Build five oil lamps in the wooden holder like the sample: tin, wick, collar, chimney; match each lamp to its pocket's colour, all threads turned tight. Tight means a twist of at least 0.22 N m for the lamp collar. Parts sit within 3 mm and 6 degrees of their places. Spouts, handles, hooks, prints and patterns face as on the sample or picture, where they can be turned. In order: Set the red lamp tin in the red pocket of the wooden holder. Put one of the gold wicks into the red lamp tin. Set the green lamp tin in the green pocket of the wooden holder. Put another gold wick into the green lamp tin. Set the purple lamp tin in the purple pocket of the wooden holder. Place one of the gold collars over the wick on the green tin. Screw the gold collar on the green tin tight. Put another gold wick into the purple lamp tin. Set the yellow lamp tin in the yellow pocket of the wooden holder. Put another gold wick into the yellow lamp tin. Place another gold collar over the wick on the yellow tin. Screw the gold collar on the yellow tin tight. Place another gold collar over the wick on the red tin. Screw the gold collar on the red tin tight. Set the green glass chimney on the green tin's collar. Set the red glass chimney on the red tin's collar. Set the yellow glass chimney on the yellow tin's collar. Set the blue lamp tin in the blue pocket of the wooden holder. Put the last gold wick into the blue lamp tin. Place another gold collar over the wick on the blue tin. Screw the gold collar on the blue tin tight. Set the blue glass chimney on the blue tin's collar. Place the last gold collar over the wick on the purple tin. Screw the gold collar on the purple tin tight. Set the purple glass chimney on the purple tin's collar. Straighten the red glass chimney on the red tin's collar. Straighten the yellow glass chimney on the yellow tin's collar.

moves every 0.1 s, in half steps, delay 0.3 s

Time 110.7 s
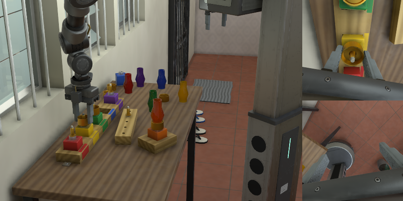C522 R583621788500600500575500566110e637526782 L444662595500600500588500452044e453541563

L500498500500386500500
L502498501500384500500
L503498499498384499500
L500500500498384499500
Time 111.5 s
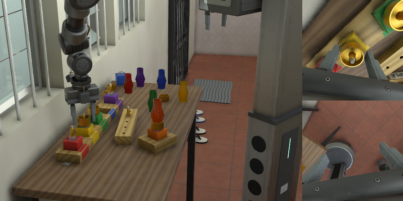C522 R583621788500600500575500566110e637526782 L444663596501600500592499539056e454542562

L503500499498384499500
L499500502499384502500
L500500500497386501500
L500500500498384499500
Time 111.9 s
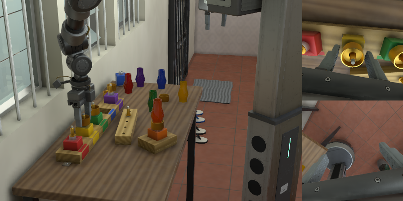C522 R583621788500600500575500566110e637526782 L444663595501600500525500597056e455543560

L500500500500384500500
L501500498500384500500
L502500501500386500500e500500500
L500500500498384499500
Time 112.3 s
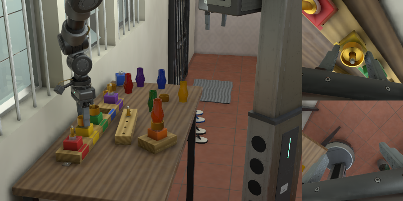C522 R583621788500600500575500566110e637526782 L443663596501600500447500585056e455544560

L499500502498384499500
L500500500498384499500
L500500500500384500500
L501500498499384502500
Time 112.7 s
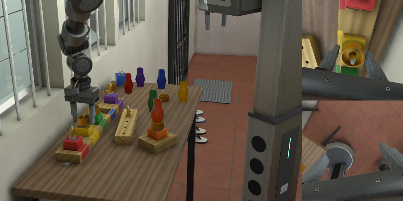C522 R583621788500600500575500566110e637526782 L444663595501600500402501519056e456544559

L501500498500384500500
L502500501500384500500
L500500500498386499481e499500502
L500500500498386499500
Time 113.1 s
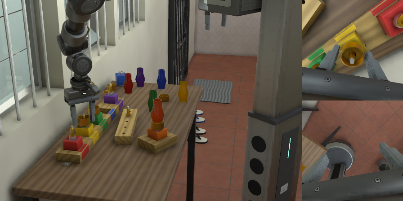C522 R583621788500600500575500566110e637526782 L444663595500600500419500442056e457546558

L499498502500392500500
L500500500500428500500
L502500501
hold
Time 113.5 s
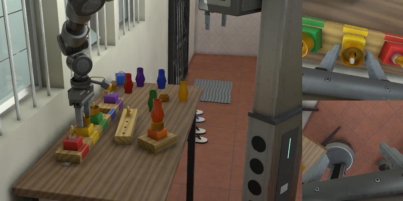C522 R583621788500600500575500566110e637526782 L444663595501600500486500401052e457546558

L502500501500500500500
L502500501500500500490
hold
hold
L502500501500544500500
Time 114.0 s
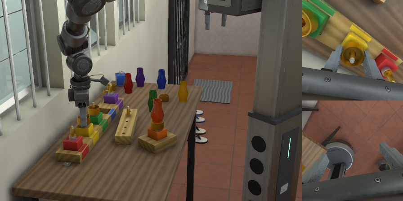C522 R583621788500600500575500566110e637526782 L443663595500600500518500402044e457546558

L502500501501590498500
L500500500501612498500
L500500500500614500500
L500500500502616501500e495492506
L500500500502616501500
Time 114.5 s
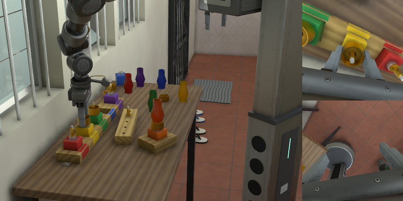C522 R583621788500600500575500566110e637526782 L444663595500600500488500401043e457546558

L500500500500614500500
L502500501500614500500
L500500500500616500500
L500500500503616499500
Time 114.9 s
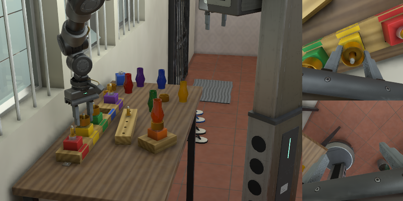C522 R583621788500600500575500566110e637526782 L444663595501600500420501440043e456545559

L500500500503616499500
L502500501502616501500
L502500501502614501500e494494508
L501500503501616498500
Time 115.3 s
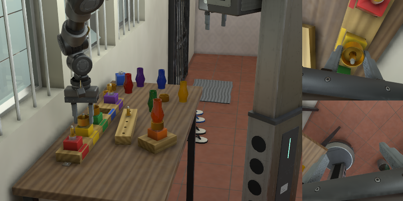C522 R583621788500600500575500566110e637526782 L443663595501600500401501516043e456545559

L499500502501614498500
L499500502502616501500
L500500500502614501500
L500500500503614499500
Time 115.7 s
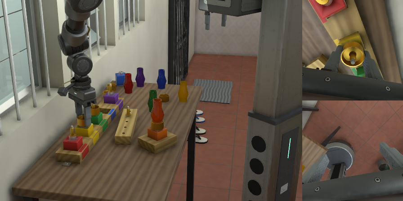C522 R583621788500600500575500566110e637526782 L444663595501600500444500583043e455544560

L500500500503614499500
L501500503503616499500e495490506
L501500503502616501500
L501500503500616500500
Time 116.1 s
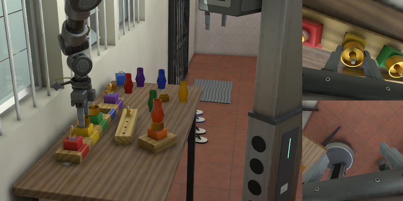C522 R583621788500600500575500566110e637526782 L444663595501600500521500598043e455544561

L501500503503616499500
L501500503503614499500
L501500503503614499500
L501500503501614498500
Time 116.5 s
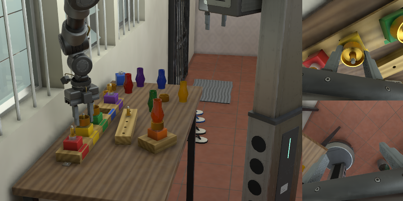C522 R583621788500600500575500566110e637527782 L444663595500600500580500561043e454542562

L501500503501616498500e496494509
L502500501501602498512
L502500501501526498500
L502500501500442500500
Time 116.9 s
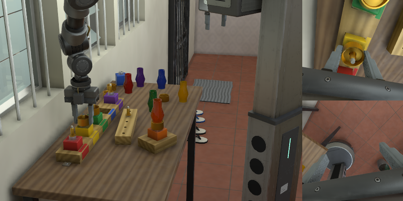C522 R583621788500600500575500566110e637526782 L443664595500600500597500475043e453542563

L501500498500394500500
L500500500500384500500
L498500499500384500500e502500496
L500500500500386500500
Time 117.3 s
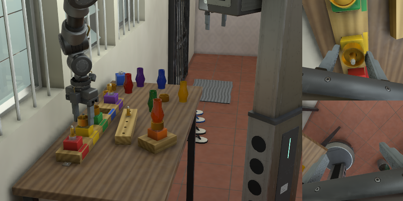C522 R583621788500600500575500566110e637526782 L444664596501600500589499454055e453542563

L500498500500386500500
L501498498498384499500
L501500498498384499500
L500500500498384499500
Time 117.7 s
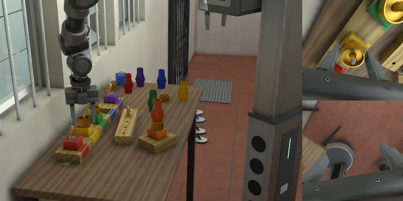C522 R583621788500600500575500566110e637526782 L443664596501600501595499533055e454542562

L500500500497386501500
L500500500499384502500e500500500
L502500501500384500500
L500500500500386500500
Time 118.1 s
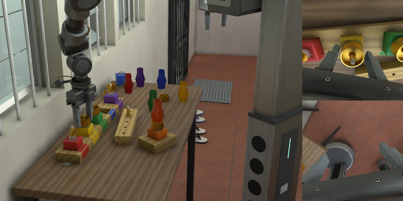C522 R583621788500600500575500566110e637526782 L444664595501600500550499587055e455544561

L500500500498386499500
L500500500498386499500
L500500500500386500500
L500500500500386500500
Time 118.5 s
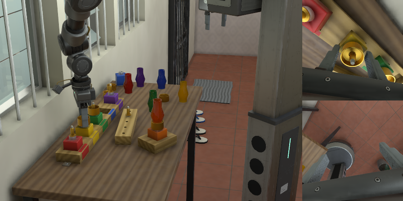C522 R583621788500600500575500566110e637526782 L444664595501600500461500592055e455544560

L500498500500384500500
L500498500498382499500e500500500
L500500500498384499500
L501500503498386499500
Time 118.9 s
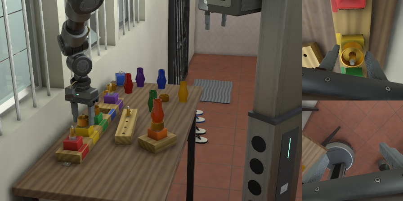C522 R583621788500600500575500566110e637526782 L444664595501600500407501537055e456545559

L502500501498386499500
L501500498499386502500
L501500498499384502500
L500500500500384500481
